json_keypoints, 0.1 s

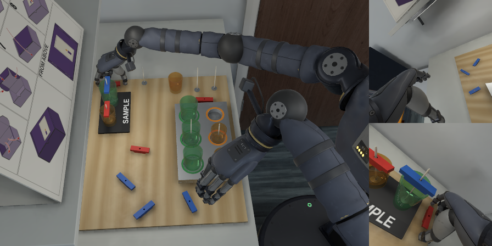R 564 -727 26, 0 -1 -100, 92 -39 0, 53, tips 15 1 125, 15 93 126, 7 44 74, -10 40 66, -22 39 59. L 505 -83 344, 0 0 -100, -100 0 0, 96, tips 15 12 123, 21 -106 124, 4 -106 125, -13 -107 122, -28 -104 102. Camera 771 259 1140, -26 -52 -81, -89 45 0
{"right": {"points": [564.3, -726.2, 145.8, 530.6, -712.9, 25.8, 597.3, -741.4, 25.8], "thumb": [15.0, 0.7, 124.5], "index": [15.4, 92.5, 125.7], "middle": [6.5, 44.1, 74.4], "ring": [-9.7, 40.2, 65.6], "little": [-21.7, 39.0, 59.3]}, "left": {"points": [504.6, -83.4, 464.2, 446.5, -83.4, 344.3, 562.5, -83.3, 344.2], "thumb": [15.0, 12.0, 123.1], "index": [21.1, -105.7, 124.2], "middle": [4.0, -106.2, 125.3], "ring": [-12.6, -106.9, 121.5], "little": [-28.2, -104.4, 102.2]}}

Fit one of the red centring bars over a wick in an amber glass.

{"right": {"points": [564.2, -726.1, 145.8, 533.4, -714.1, 25.8, 594.4, -740.1, 25.9], "thumb": [15.0, 8.7, 124.5], "index": [15.4, 85.5, 125.7], "middle": [6.5, 44.0, 74.4], "ring": [-9.7, 40.2, 65.7], "little": [-21.3, 39.0, 58.9]}, "left": {"points": [504.4, -83.2, 464.3, 446.4, -83.3, 344.3, 562.4, -83.1, 344.3]}}
